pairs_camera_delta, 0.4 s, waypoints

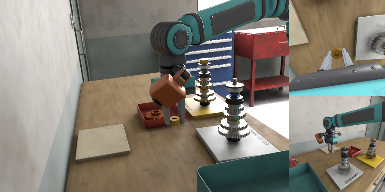R 85 65 732, 8 95 31, 97 -15 21, 31. Camera 402, -8 -95 -32

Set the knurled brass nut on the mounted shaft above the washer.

position x=+76 y=-131 z=-34 rotation rx=-2.4 ry=-28.9 rz=-9.9 grip=-10
